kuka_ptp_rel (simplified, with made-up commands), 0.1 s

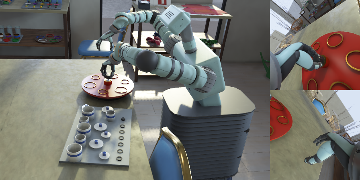R joints 129 106 -93 119 -113 73 -161, 558 -333 150, 0 0 -100, 100 9 0, 57, tips 13 4 105, 17 74 105, 3 74 105. L joints 132 44 -93 103 97 -58 68, 557 -72 94, 0 1 -100, -71 70 1, 24, tips 13 -22 104, 18 -59 105, 4 -58 105. Torso joints 66. Base. Camera 675 1303 765, -17 -86 -48, -99 16 7

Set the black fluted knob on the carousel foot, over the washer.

R: GRIP(57.4)
L: PTP_REL {A1 -4.13, A2 -0.35, A3 4.59, A4 -3.86, A5 9.03, A6 -1.63, A7 -19.05}
L: GRIP(8.9)
